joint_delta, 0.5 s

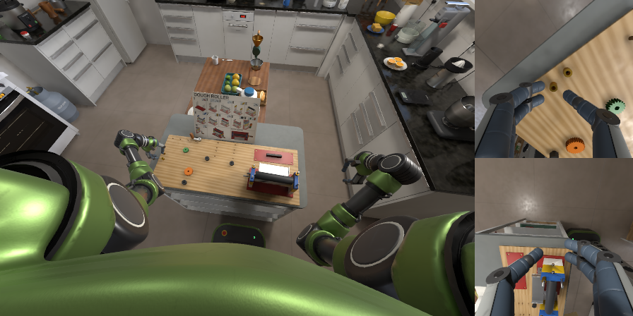R joints 40 4 124 29 -97 144, 425 -439 1164, 0 0 -100, -99 -14 0, 32, tips 0 -25 146, 12 24 146, -12 24 147. L joints 46 26 59 41 -85 88, 511 557 968, 0 -1 -100, 74 -68 1, 28, tips 0 23 145, 12 -22 147, -12 -22 147. Torso joints 839. Base. Head 8 62. Camera 98 10 1825, 46 6 -88, 13 -99 0

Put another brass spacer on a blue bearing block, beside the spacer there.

R500500499501500500501t500500500i500500500m500500500 L495508451496530475500t500500500i500500500m500500500 B500500500
